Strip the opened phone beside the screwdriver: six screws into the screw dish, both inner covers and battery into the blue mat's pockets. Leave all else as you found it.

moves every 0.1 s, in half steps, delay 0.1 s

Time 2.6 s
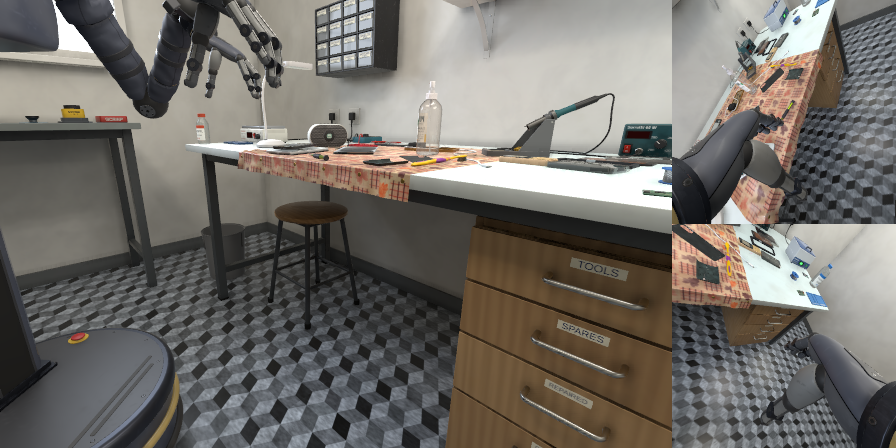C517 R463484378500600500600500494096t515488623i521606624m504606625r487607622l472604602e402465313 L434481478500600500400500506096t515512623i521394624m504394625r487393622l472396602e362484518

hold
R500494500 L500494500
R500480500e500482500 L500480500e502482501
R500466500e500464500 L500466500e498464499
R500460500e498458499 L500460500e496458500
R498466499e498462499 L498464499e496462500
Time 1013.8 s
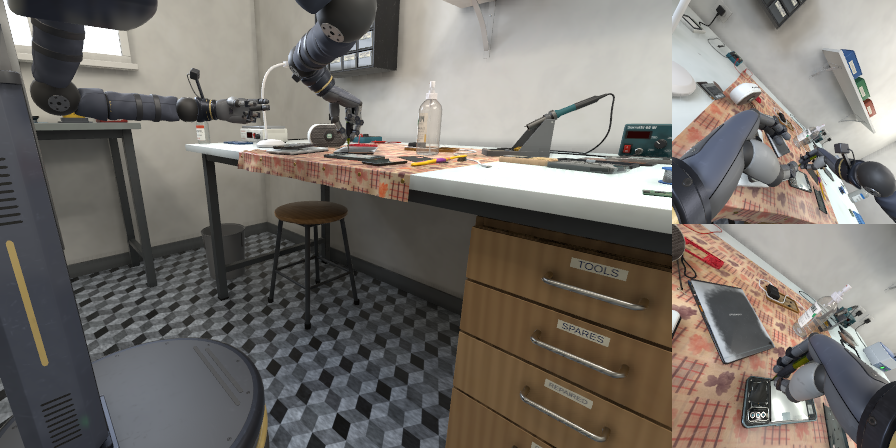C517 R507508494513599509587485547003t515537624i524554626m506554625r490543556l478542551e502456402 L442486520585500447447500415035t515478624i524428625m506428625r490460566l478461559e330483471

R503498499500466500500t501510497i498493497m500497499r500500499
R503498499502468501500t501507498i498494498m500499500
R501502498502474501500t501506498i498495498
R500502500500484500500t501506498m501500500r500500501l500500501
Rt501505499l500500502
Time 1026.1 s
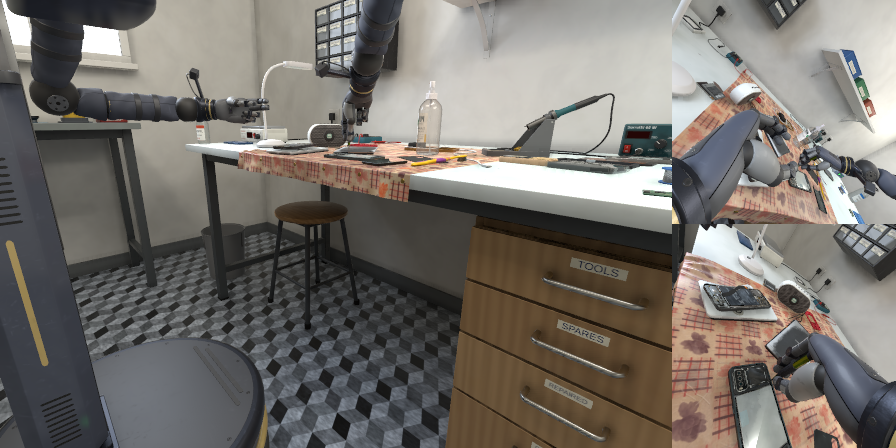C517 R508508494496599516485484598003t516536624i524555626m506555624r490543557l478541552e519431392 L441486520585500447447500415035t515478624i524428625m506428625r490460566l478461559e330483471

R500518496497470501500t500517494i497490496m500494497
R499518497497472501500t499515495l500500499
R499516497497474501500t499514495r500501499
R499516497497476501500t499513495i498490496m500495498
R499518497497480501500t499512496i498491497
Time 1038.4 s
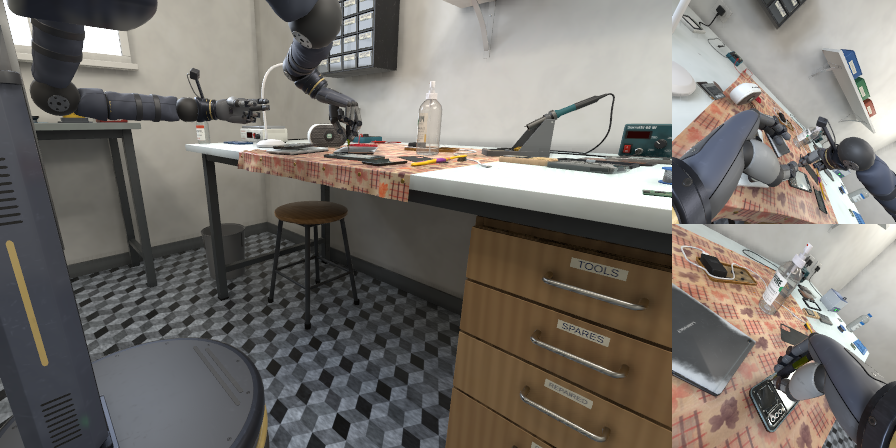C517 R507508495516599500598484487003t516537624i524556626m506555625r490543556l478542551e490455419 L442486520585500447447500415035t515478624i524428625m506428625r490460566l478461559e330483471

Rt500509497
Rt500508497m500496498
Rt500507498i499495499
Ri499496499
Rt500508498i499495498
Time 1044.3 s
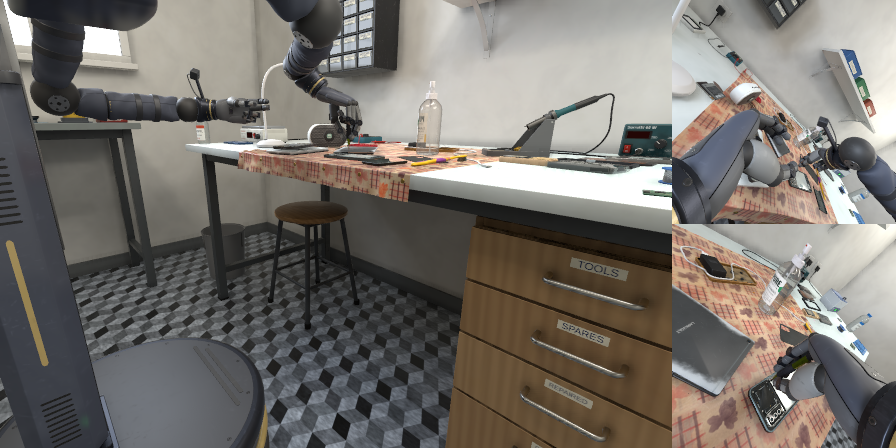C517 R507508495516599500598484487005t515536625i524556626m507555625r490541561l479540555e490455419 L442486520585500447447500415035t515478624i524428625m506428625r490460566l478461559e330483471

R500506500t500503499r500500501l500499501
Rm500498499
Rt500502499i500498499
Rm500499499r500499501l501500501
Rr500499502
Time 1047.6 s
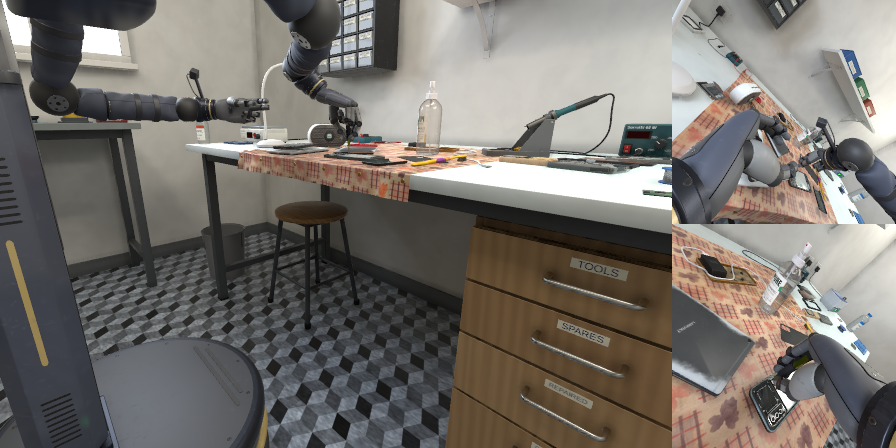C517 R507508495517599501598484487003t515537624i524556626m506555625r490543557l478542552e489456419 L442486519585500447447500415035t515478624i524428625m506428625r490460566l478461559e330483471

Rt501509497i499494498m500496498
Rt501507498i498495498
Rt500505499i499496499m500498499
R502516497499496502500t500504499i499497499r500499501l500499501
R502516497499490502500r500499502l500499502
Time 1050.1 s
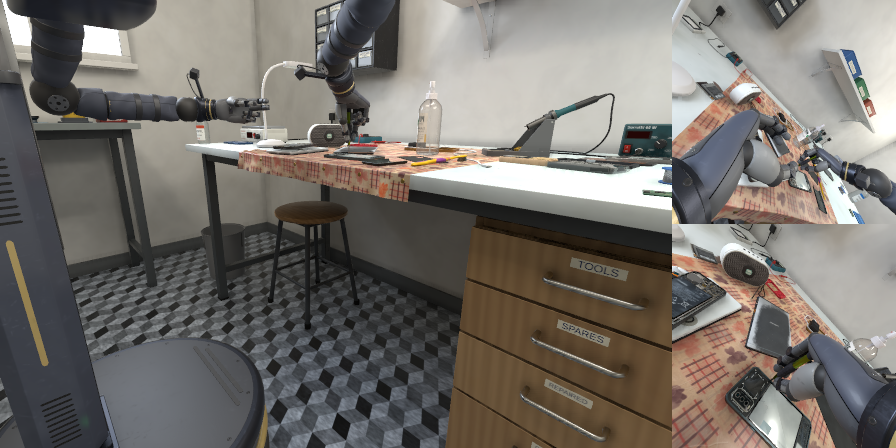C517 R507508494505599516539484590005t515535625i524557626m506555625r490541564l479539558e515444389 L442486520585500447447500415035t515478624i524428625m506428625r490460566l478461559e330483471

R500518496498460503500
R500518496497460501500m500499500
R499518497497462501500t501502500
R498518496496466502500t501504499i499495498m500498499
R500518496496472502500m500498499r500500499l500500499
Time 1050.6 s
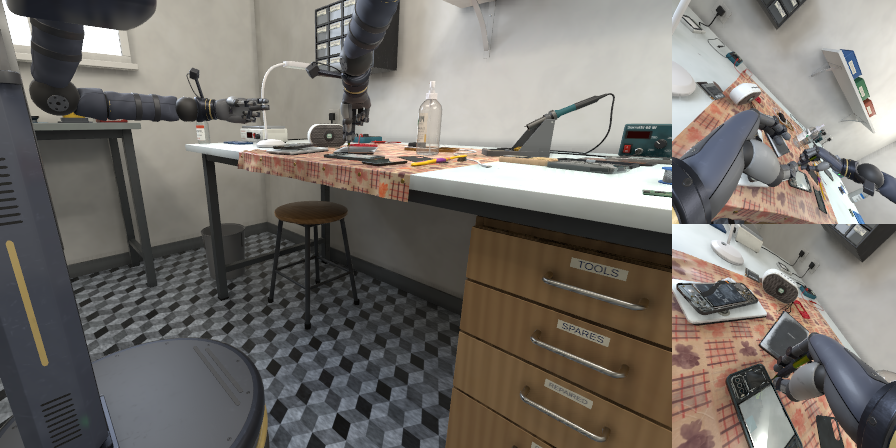C517 R507508494499599516504484599005t515536625i524557626m506555625r490541564l479539558e518432390 L442486519585500447447500415035t515478624i524428625m506428625r490460566l478461559e330483471

R502518497499478502500i499496499
R502516497497480501500t501503499i499497499m500499500
R500516496497482501500
R500518496497480501500t500503499
R500518496497474501500
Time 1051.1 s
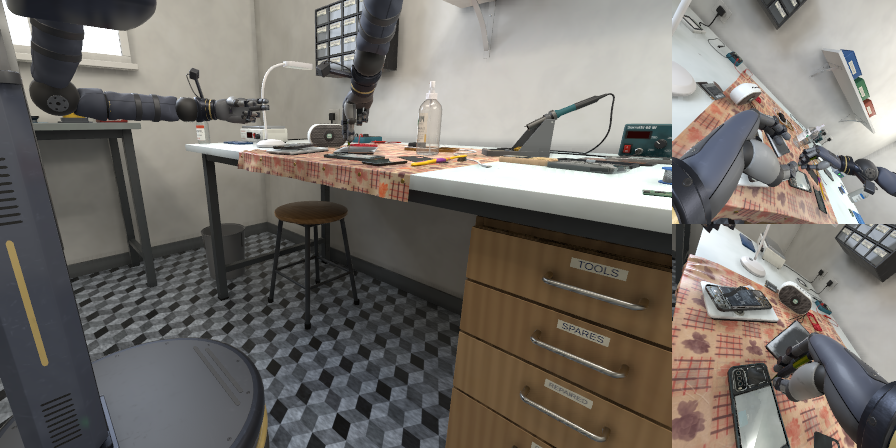C517 R508508494495599515485484597005t516536625i524556626m506554625r490541563l478539557e519426394 L442486520585500447447500415035t515478624i524428625m506428625r490460566l478461559e330483471

R500516496497466501500
R500518496497466501500t499505499i499496499
R500518496499470502500i499495498m500499499r499500499
R500516496499474502500l501501499
R499516497497478501500t500504499i499496499
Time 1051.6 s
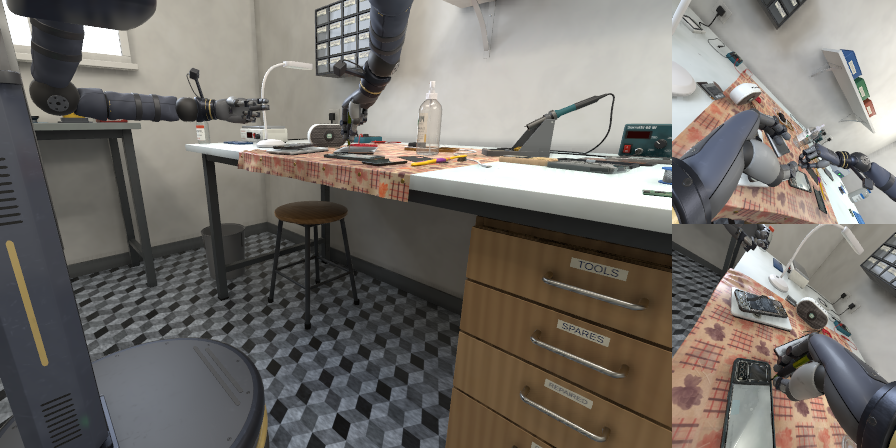C517 R508508494491599514458484589004t515536625i525556626m506555625r490540562l478539557e516438393 L442486520585500447447500415035t515478624i524428625m506428625r490460566l478461559e330483471

R499516497498482499500t500503499
R499516497498486499500
R499516497497492501500m500499500l500500501
Rt500502499i499497499r500500501
Rl500499501
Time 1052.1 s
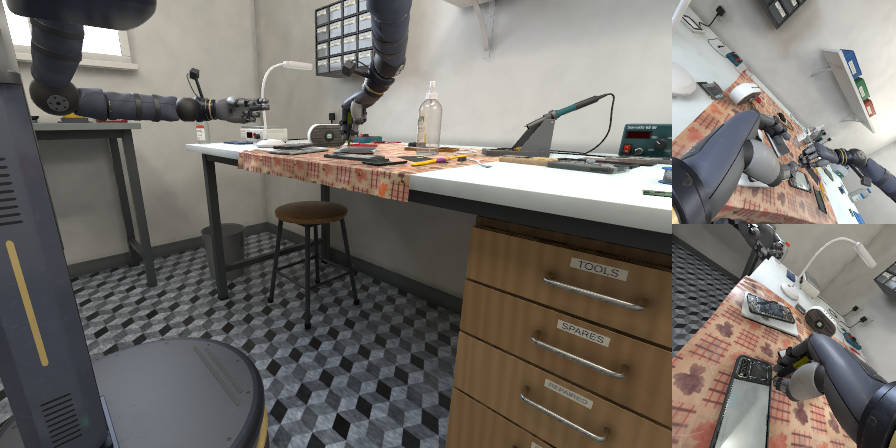C517 R508508494490599512448484584005t515536625i524556626m506555625r490541562l479540556e514441396 L442486520585500447447500415035t515478624i524428625m506428625r490460566l478461559e330483471

Rr500500501
Rt501504500
Rt501506498i499496498m500498499
Rt501505499i499497499r500500499l500500499
Rt500501499i500499500m500499500
Rt500499500i500501500m500501500r500500501l500500501
Rt500497500i500502500m500503500r500500501l500500501
Rt500496500i500504500m500504500
Rt500495500i500504500m500505500
Rt500494500i499509499m500510500r500500501l501500501
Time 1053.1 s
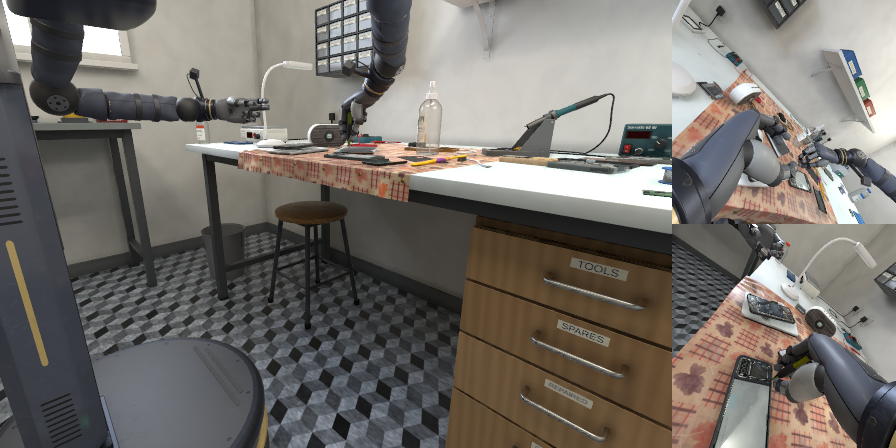C517 R508508494490599512448484584009t515533624i525558626m506557625r490540563l478539557e514441396 L442486520585500447447500415035t515478624i524428625m506428625r490460566l478461559e330483471

Rt500496500i499507499m500508500r500500502
Ri499504500m500505500l501500502
Ri500501500r500500502
R499516497498502499500
R500518496498518499500e509490487
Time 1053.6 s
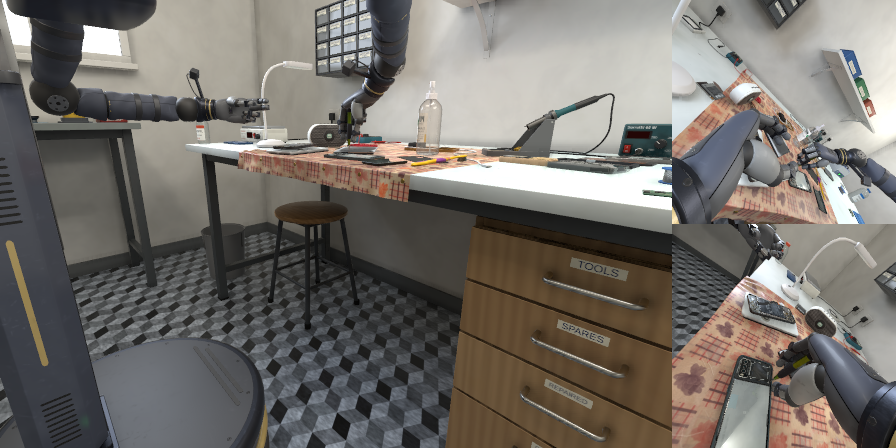C517 R508508494490599512448484584023t515528624i524566626m506566625r490540565l479539559e514441396 L442486519585500447447500415035t515478624i524428625m506428625r490460566l478461559e330483471

R500518496498534499500
R499516494497534501500
R498516496497526501500
R499516497497522501500
R499518497498522499500
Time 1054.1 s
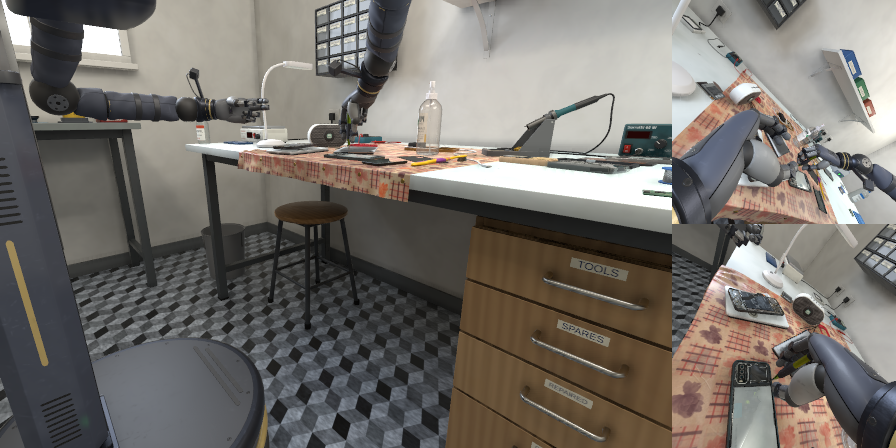C517 R508508494493599514469484594023t515528624i524566625m506566625r490540566l479539559e517435393 L442486519585500447447500415035t515478624i524428625m506428625r490460566l478461559e330483471

R499518494498520499500
R499516494497520501500
R499518497497522501500
R499518497497520501500
R497518493497516501500e497472519
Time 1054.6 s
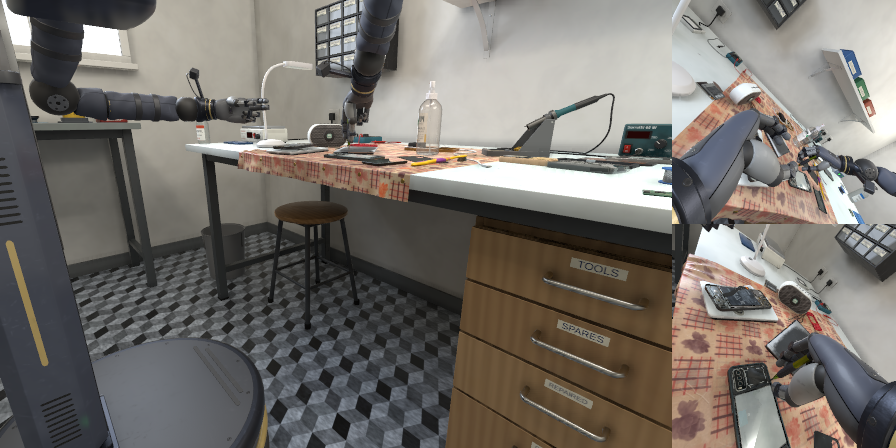C517 R508508494496599516489484598023t515528624i524566625m506566625r490540566l479539560e519424396 L442486519585500447447500415035t515478624i524428625m506428625r490460566l478461559e330483471

R497518493497514501500e499498502
R499518494497516501500e501522491
R499518497497516501500
R502518497497516501500
R502516497497516501500
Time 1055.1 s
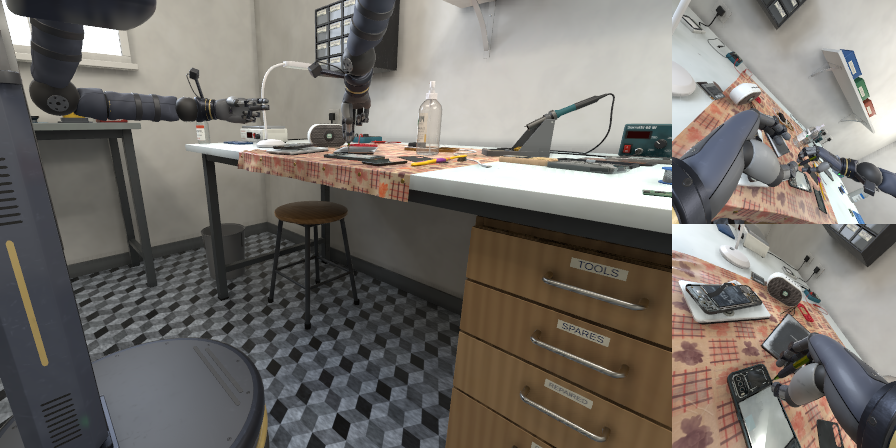C517 R507508494498599516503484599023t515528624i524566625m506566625r490540566l479539560e519423396 L442486519585500447447500415035t515478624i524428625m506428625r490460566l478461559e330483471

R500516496498516499500
R500518496498516499500
R500518496499516502500
R499518497499516502500
R499518497497526501500e491534499
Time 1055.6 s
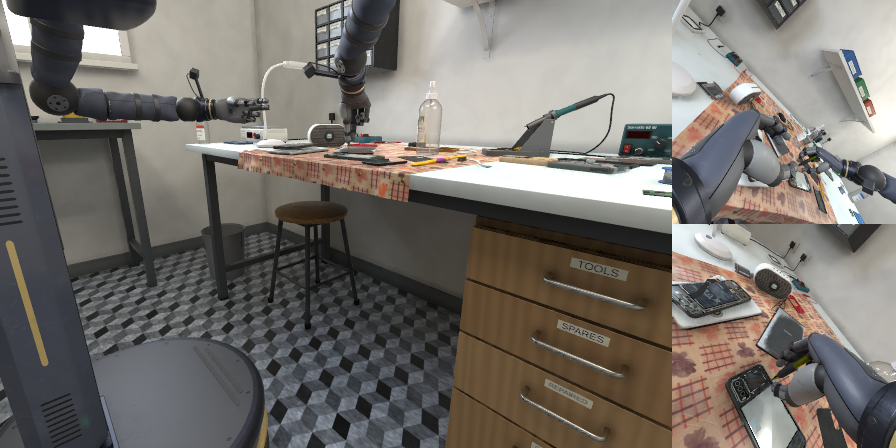C517 R507508494500599516518484597023t515528624i524566625m506566625r490540566l479539560e519431391 L442486519585500447447500415035t515478624i524428625m506428625r490460566l478461559e330483471

R498518499496552500500e481552507
R496518500497574501500e471564519
R496516500500582500500e463558538
R497516501498584499500e455550555
R499518502497584501500e448544566
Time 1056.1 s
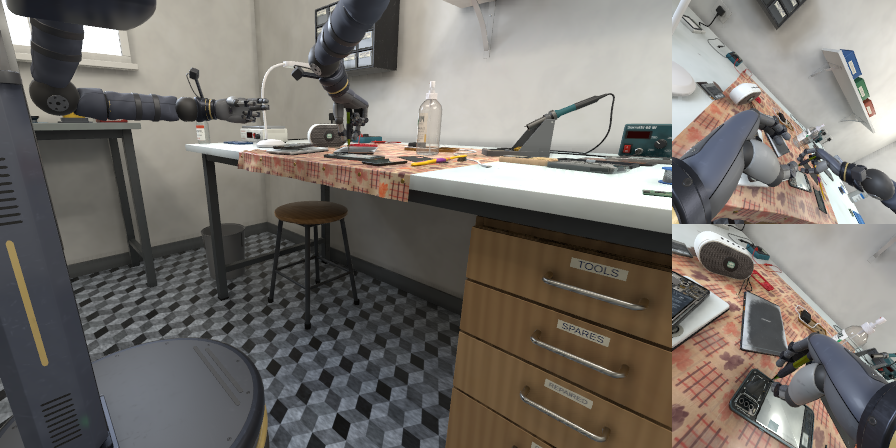C517 R507508494508599514563484576023t515528624i524566625m506566625r490540566l479539560e513443395 L442486519585500447447500415035t515478624i524428625m506428625r490460566l478461559e330483471

R499516502497584501500e442536575
R497516501497584501500e436530578
R497516501497578501500e432524573
R497516501497562501500e439516561
R498516499497544501500e456510543
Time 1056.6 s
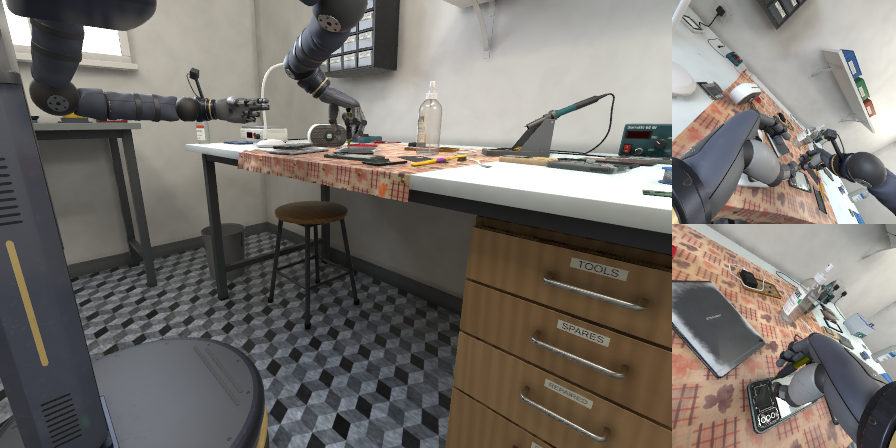C517 R507508495515599505598485510023t515528624i524566625m506566625r490540566l479539560e498451414 L442486520585500447447500415035t515478624i524428625m506428625r490460566l478461559e330483471

R499516497497522501500
hold
hold
hold
hold
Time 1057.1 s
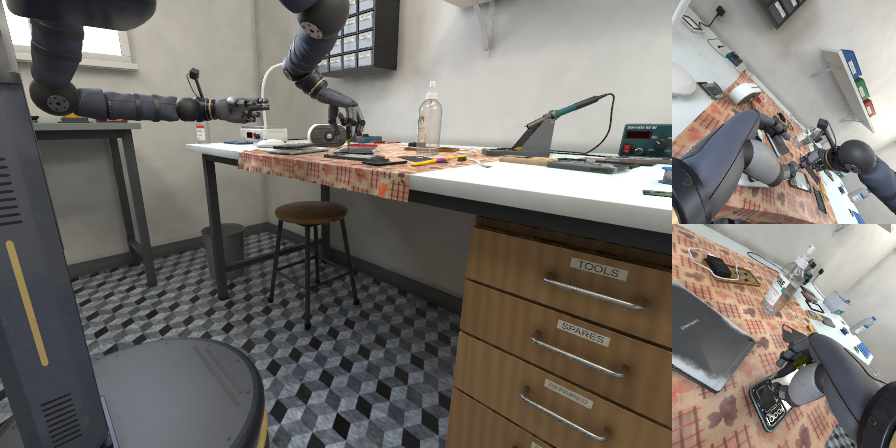C517 R507508495516599501598484490023t515528624i524566625m506566625r490540566l479539560e493451419 L442486519585500447447500415035t515478624i524428625m506428625r490460566l478461559e330483471

hold
Rt500505500i500495500m501495500
hold
Rt500505500i500495500m500495500
Rt500504500i500495500m500495500
Rt500504500i500495500m500495500
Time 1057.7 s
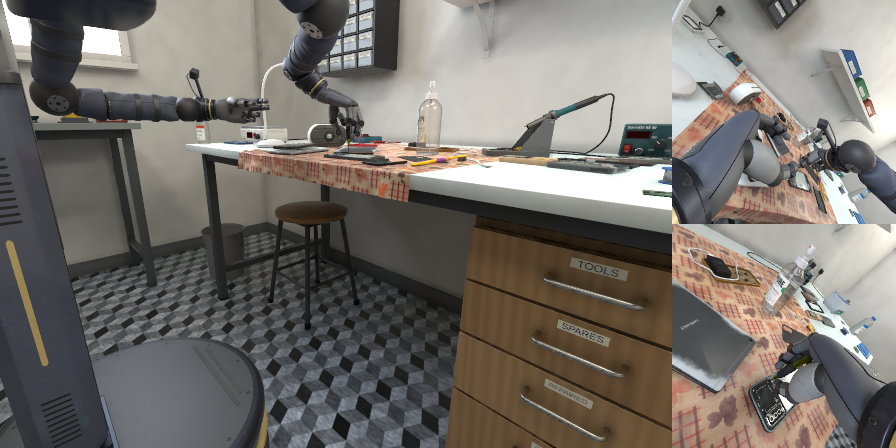C517 R507508495516599501598484490013t515533624i524561625m506561625r490540566l479539560e493451419 L442486519585500447447500415035t515478624i524428625m506428625r490460566l478461559e330483471

Rt500504500i500495500m500495500
Rt500503499i500498499m500499499
Rt501509497i499495498m499496498r500500498l500500498
Rt502516494i498492497m499493496r500500497
Rt502518493i498491496m499492496l501500497
R501516498499498502500t502518493i498490496m500493497r500500497
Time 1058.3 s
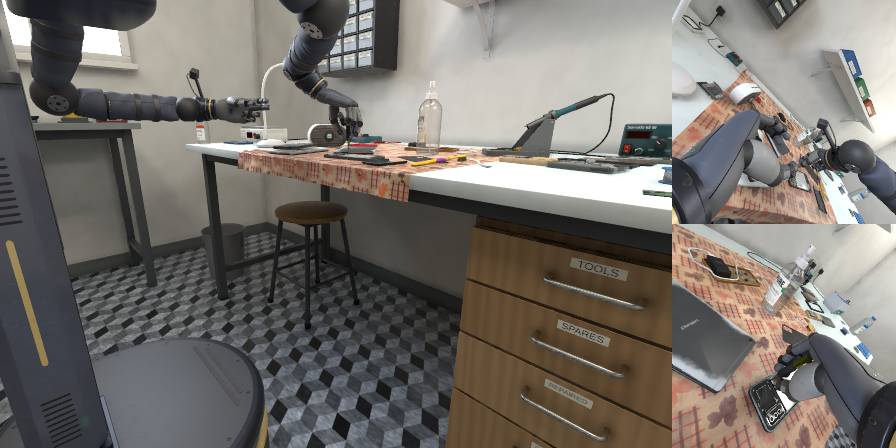C517 R507508495516599501598484490004t515537624i524557625m506555624r490540564l479539558e493451419 L442486519585500447447500415035t515478624i524428625m506428625r490460566l478461559e330483471

R501516498499494502500r500500497l501501497
R502516497499488502500
R502516497500484500500r500500497l500500498
R502516497500478500500l500500498
R501516498499474502500r500501497l500500498
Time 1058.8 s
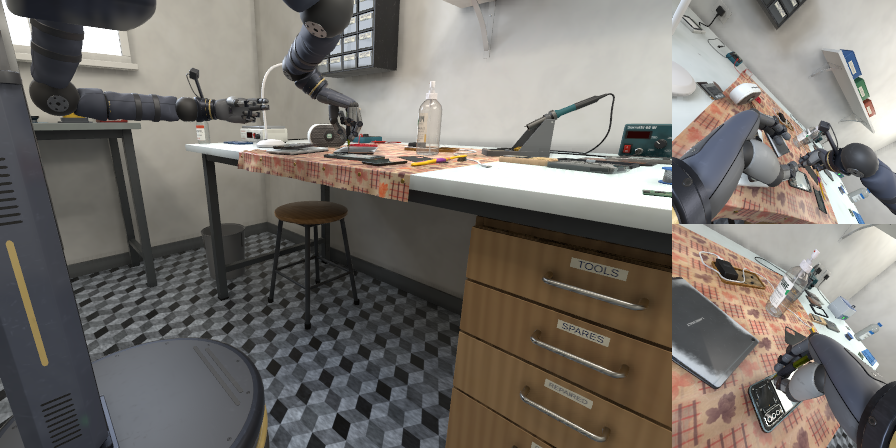C517 R507508495516599503599484498003t515537624i524557625m506554624r490540560l479540554e495451417 L441486519585500447447500415035t515478624i524428625m506428625r490460566l478461559e330483471

R502516497499472502500
R502516497499468502500r500501498l500501498
R502516497499464502500e529492466
R502516497499462502500
R502516497499460502500t501518493m500495498r500501499l500501499
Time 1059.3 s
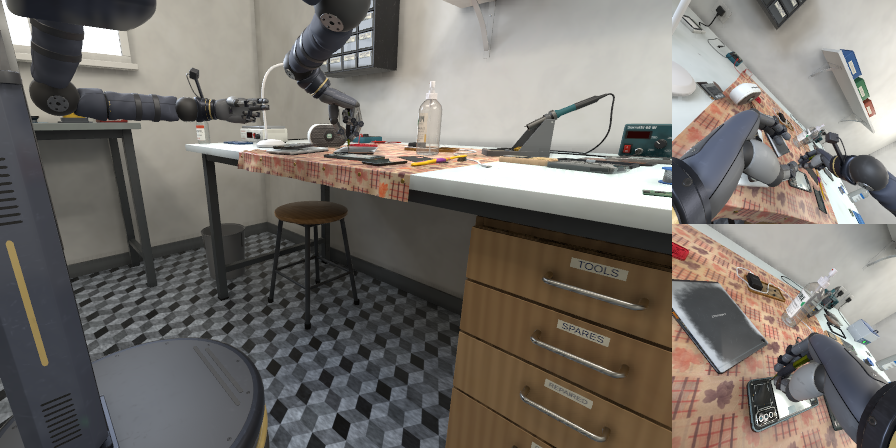C517 R507508495515599507595484526003t515538624i524557625m506554624r490541557l478541552e502450409 L441486519585500447447500415035t515478624i524428625m506428625r490460566l478461559e330483471

R502516497499458502500
R502516497499460502500
R500516496499460502500r499501499e524486466
R500516496497460501500
R502516497497460501500
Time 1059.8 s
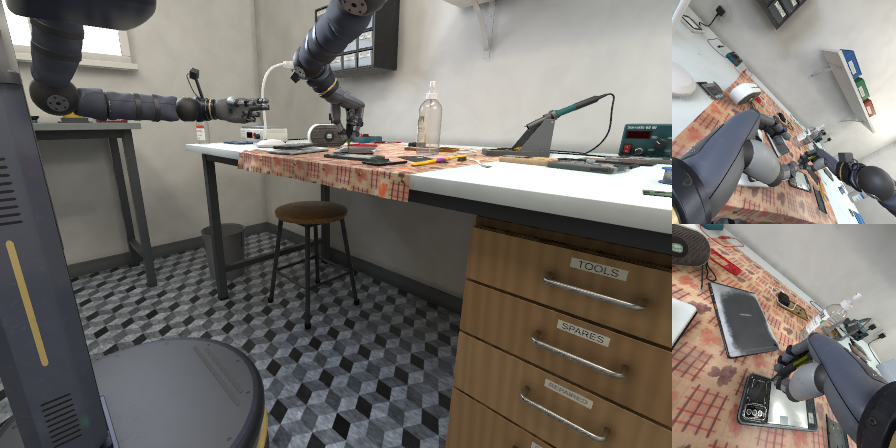C517 R507508494511599512579484559003t515538624i524557625m506554624r490542556l478542551e510446399 L442486519585500447447500415035t515478624i524428625m506428625r490460566l478461559e330483471

R502516497499460502500
R502516497499460502500
R502516497499460502500e517480478
R502516497499460502500e515476484
R502516497499460502500
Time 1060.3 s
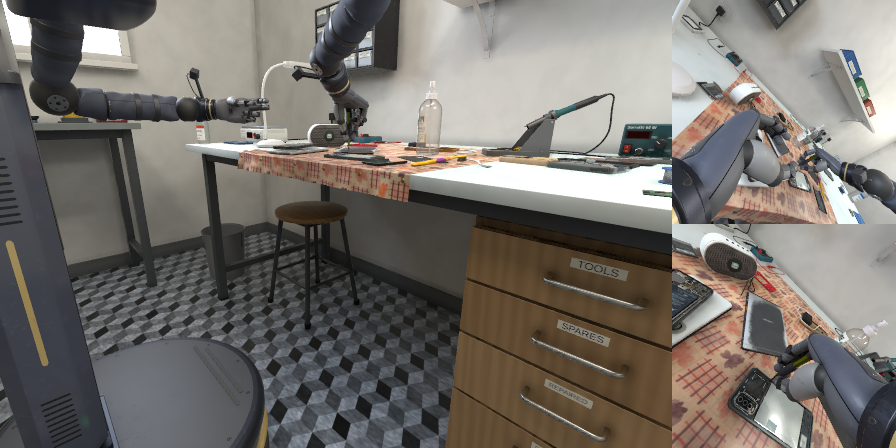C517 R507508494506599515551484584003t515538624i524557625m506554624r490543556l478542551e515441392 L442486519585500447447500415035t515478624i524428625m506428625r490460566l478461559e330483471

R502516497499460502500
R500516496499460502500
R499518497497460501500
R499518497497460501500
R498518496498462503500
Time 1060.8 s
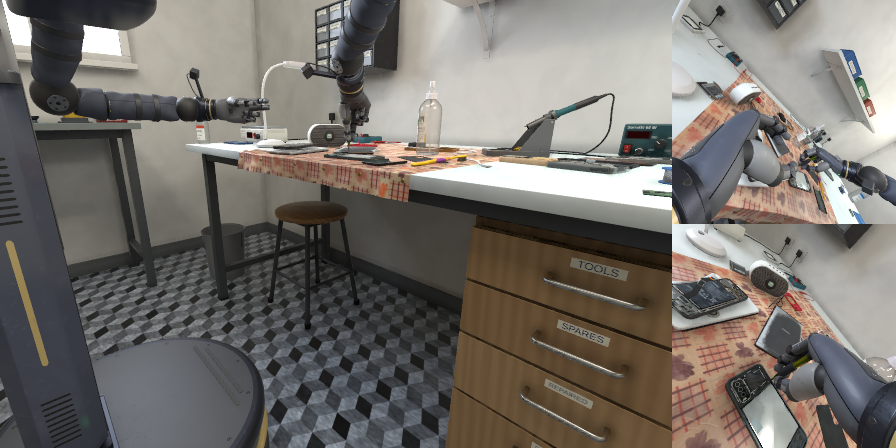C517 R507508494501599516517484597003t515538624i524557625m506555624r490543556l478542551e518432391 L442486519585500447447500415035t515478624i524428625m506428625r490460566l478461559e330483471

R496520500498466503500
R497518498497474501500
R503514499498480499500t502518493m500493496r500501500e467430574
R503514499499482502500e474468548
R502516497498480503500e485496526
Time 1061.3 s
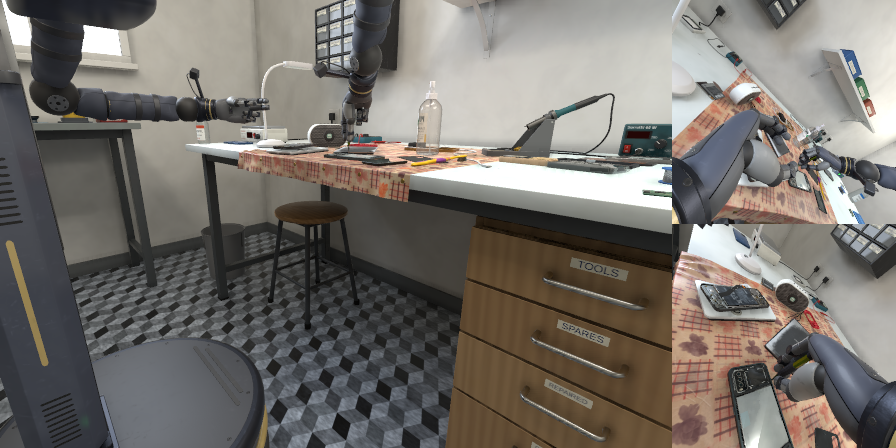C517 R508508494497599516489484598002t516537624i524556625m506554624r490543556l478542551e515410407 L442486519585500447447500415035t515478624i524428625m506428625r490460566l478461559e330483471

R501514498497474501500m499495497e492512516
R499516497497468501500e493520515
R499516497497468501500e493522515
R498516499497470501500e493522515
R499516497497474501500e494526510 Le500500500
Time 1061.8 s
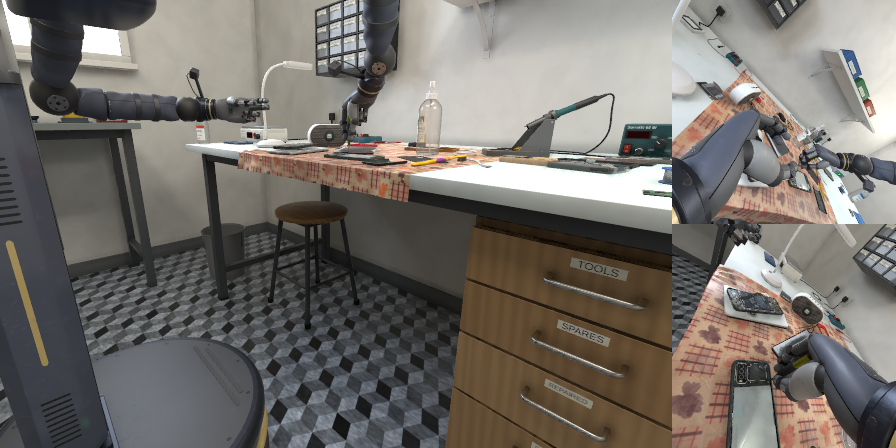C517 R508508494492599514465484592002t517538624i524556625m506553624r490543556l478542551e512409411 L442486519585500447447500415035t515478624i524428625m506428625r490460566l478461559e330483471

R499516497497478501500e495526508
R498516499500482500500t499517493m500496498e497526505
R498516499500486500500e496520502
R499516497497492501500e499520502
R498516499497496501500e497512501
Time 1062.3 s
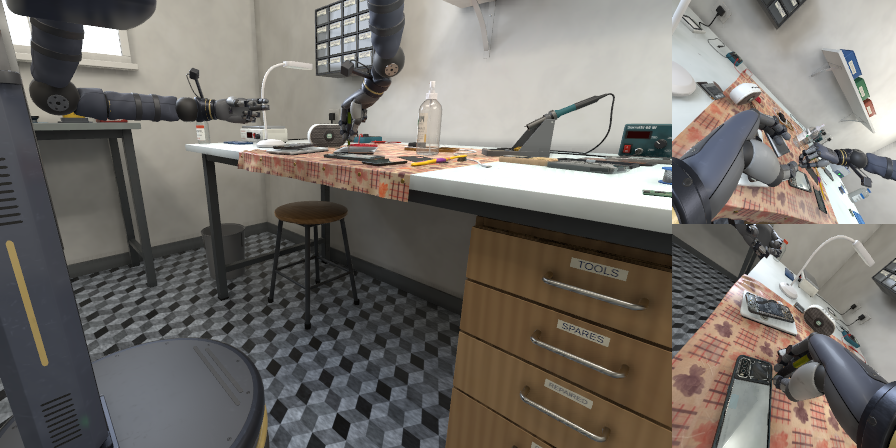C517 R508508494490599513449484584002t516538624i524556625m505553624r490543556l478542551e511413413 L442486519585500447447500415035t515478624i524428625m506428625r490460566l478461559e330483471

hold
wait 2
Rt498514495i498492498m500496499
Rt499505498i499497499m500499499
Rt500499500i500501500m500501500
Rt500498500i500502500m500502500
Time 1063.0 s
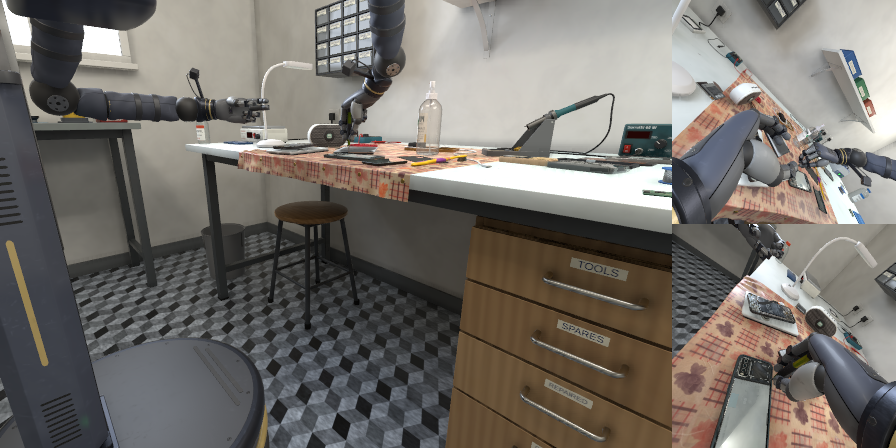C517 R508508494490599512448484584002t516538624i524556625m505554624r490543556l478542551e511414413 L442486519585500447447500415035t515478624i524428625m506428625r490460566l478461559e330483471

Rt500497500i500503500m500503500
Rt500496500i500504500m500505500
Rt499493500i500507500m500510501r500499502l500499501
Rm501511501r500498506l501498505
Ri499504500m501506501r500498504l501498504
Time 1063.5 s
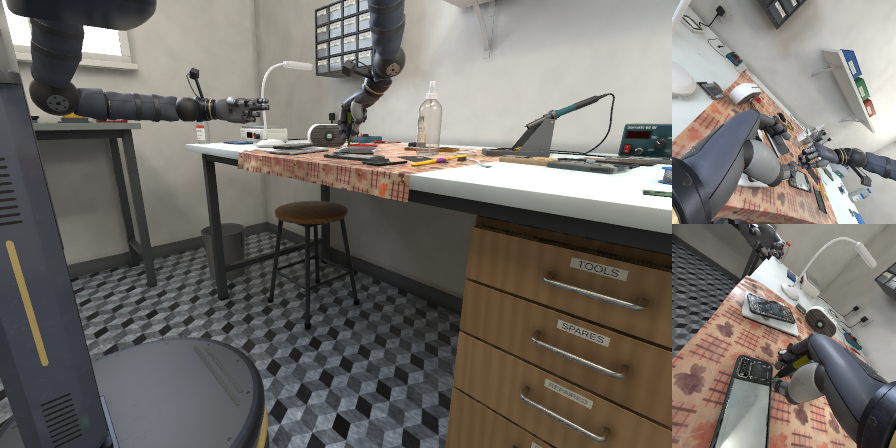C517 R508508494490599512448484584014t516532624i525562625m505560624r490543556l478542551e511414413 L442486519585500447447500415035t515478624i524428625m506428625r490460566l478461559e330483471

Rr500499507l501499506
R500516496498502499500r500499505
R499516497498516499500l500500504
R498516496499536502500r500500502
R496516495499558502500r500500501
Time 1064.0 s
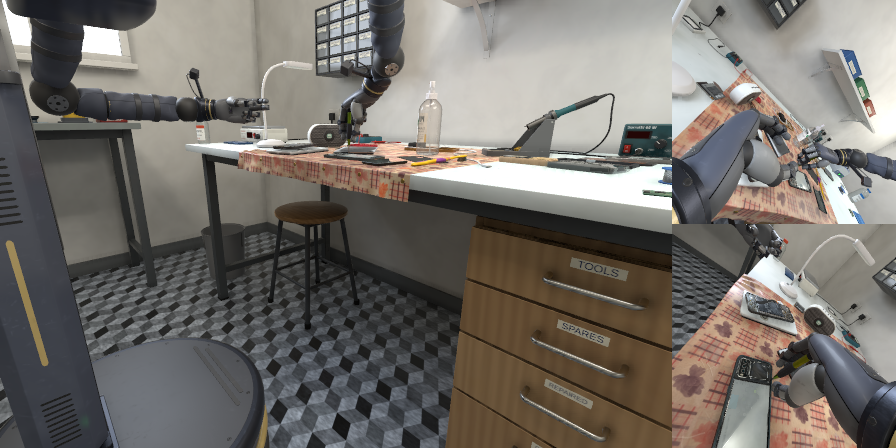C517 R508508494491599513452484586023t515528624i524566625m506566625r490540565l479539558e512413412 L442486520585500447447500415035t515478624i524428625m506428625r490460566l478461559e330483471

R496516495498574499500
R495516497498580499500
R496516495497582501500e516548460
R498516496497584501500e504556483
R497516498500584500500e491558506
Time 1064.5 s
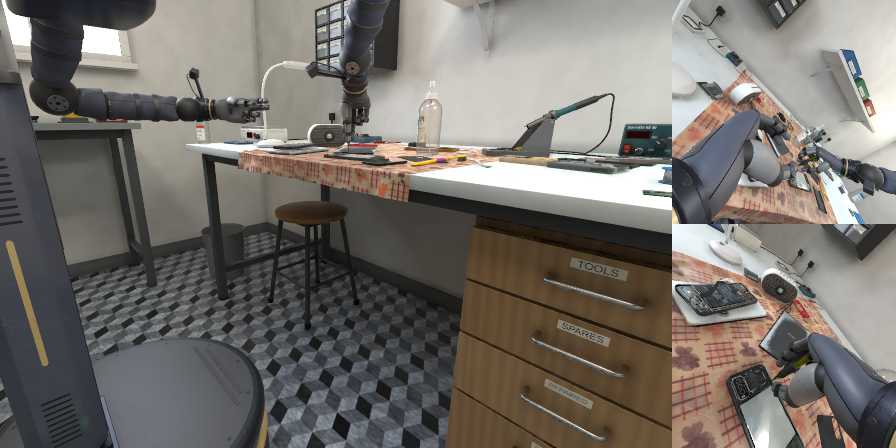C517 R507508494500599516516484597023t515528624i524566625m506566625r490540566l478539559e517416401 L442486519585500447447500415035t515478624i524428625m506428625r490460566l478461559e330483471

R496516500500582500500e479548532
R496516500497582501500e469542549
R494516501497584501500e459542559
R496516502497584501500e451540566
R497516501497584501500e443542566
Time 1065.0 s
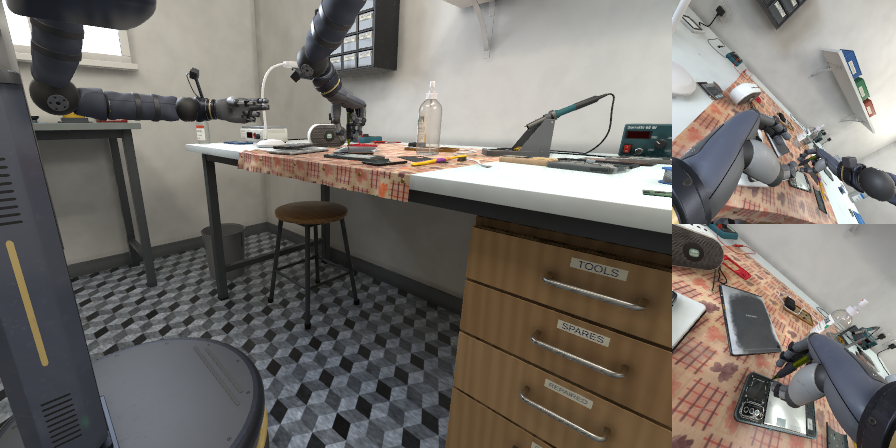C517 R507508494511599512580484557023t515528624i524566625m506566625r490540566l478540559e512427409 L442486519585500447447500415035t515478624i524428625m506428625r490460566l478461559e330483471

R497516501497582501500e438542563
R497516501497568501500e442536553
R497516501497552501500e451528540
R498516499499530502500
hold
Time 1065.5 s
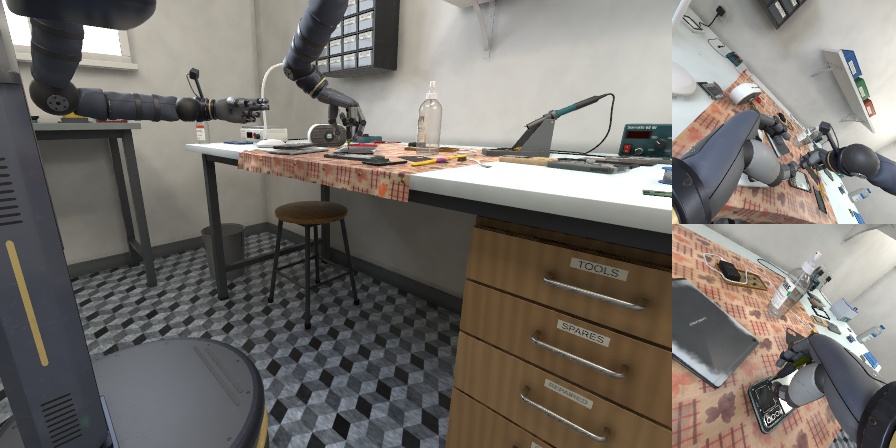C517 R507508495516599502599484495023t515528624i524566625m506566625r490540566l478540559e498435424 L441486520585500447447500415035t515478624i524428625m506428625r490460566l478461559e330483471

hold
hold
hold
hold
Rt500504500i500495500m500495500
hold
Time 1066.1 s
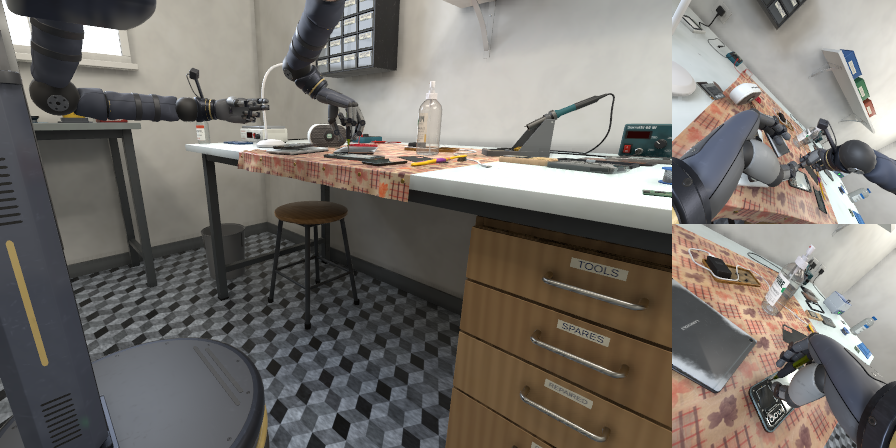C517 R507508495516599502598485490023t515528624i524566625m506566625r490540566l478540559e497435425 L441486520585500447447500415035t515478624i524428625m506428625r490460566l478461559e330483471

Ri500495500m500495500
Rt500503500i500495500m500495500
Ri500495500m500495500
Rt500503500i500496500m500496500
Rt500503501i500499500
